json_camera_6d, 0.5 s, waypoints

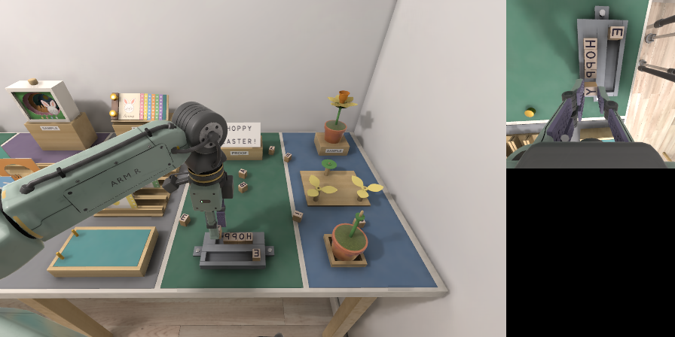R -85 130 528, 0 80 60, 0 60 -80, 22. Base. Camera 513, 0 -75 -66
{"arm": {"position": [-0.085, 0.130, 0.528], "rotation": [1.000, -0.004, -0.001, 0.002, 0.602, -0.798], "gripper": 0.022}, "base": [0.000, 0.000, 0.000]}

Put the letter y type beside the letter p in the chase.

{"arm": {"position": [-0.081, 0.143, 0.538], "rotation": [1.000, -0.005, -0.001, 0.002, 0.601, -0.799], "gripper": 0.017}, "base": [0.000, 0.000, 0.000]}
